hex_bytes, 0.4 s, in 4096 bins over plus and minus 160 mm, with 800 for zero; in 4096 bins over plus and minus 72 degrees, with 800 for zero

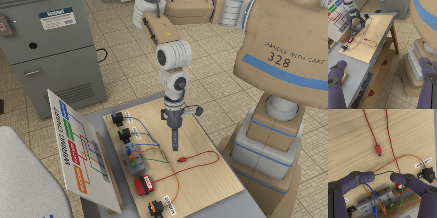R 21 693 504, 2 97 -24, 0 -24 -97, 24, tips 0 -20 130, 0 20 130. L 473 488 430, -71 58 39, 62 26 74, 126, tips 0 75 146, 0 -74 147. Base. Camera 779, -2 72 69, 100 2 0

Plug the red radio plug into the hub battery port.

9147F799A89C6EE6C7CF28008008008008008007FB8017FB800800800000800800800800800800800800800
